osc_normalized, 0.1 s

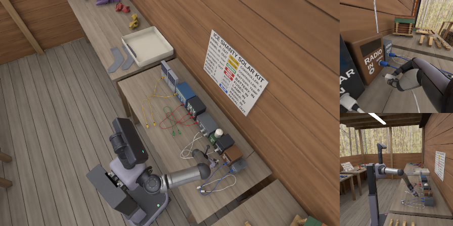R 548 -313 854, 67 -19 -72, -28 -96 0, 2, tips 13 29 104, 14 49 106, 6 38 52, -8 36 47. Base. Camera -42 -375 2340, 38 35 -86, 69 -72 1

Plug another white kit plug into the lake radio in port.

[0.011, -0.002, 0.000, 0.000, 0.000, 0.000, 1.00, 0.000, 0.000, 0.000, 0.000, 0.000, 0.000, 0.000, 0.000, 0.000, 0.000, 0.000, 0.000, 0.000, 0.000, 0.000]
